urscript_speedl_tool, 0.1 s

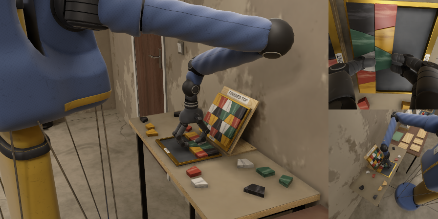R 99 643 1357, 0 100 0, -94 0 -33, 35, tips 0 -29 159, 15 28 161, -15 29 161. Base. Camera 669, -1 33 94, 100 4 0

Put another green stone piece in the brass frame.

speedl(in_tool([0.027, -0.002, -0.058, 0.00, -0.01, -0.05]), a=5)
rq_move(192)
set_thumb([0.000, 0.000, 0.000])
set_index([0.000, 0.000, 0.000])
set_middle([0.000, 0.000, 0.000])
set_base([0.000, 0.000, 0.00])
